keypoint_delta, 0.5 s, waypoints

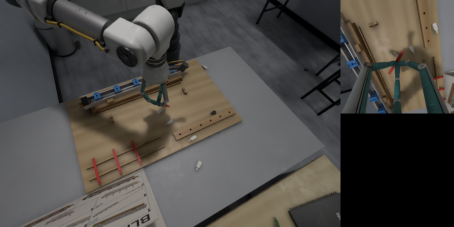R -30 527 342, 0 100 -1, -37 -1 -93, 0, tips 0 -9 199, 4 3 199, -4 3 199. Base. Camera 607, 3 87 49, 100 -3 0

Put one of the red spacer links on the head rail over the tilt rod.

R510478633486500502513500501t500509497i488493495m512493494 B501500500
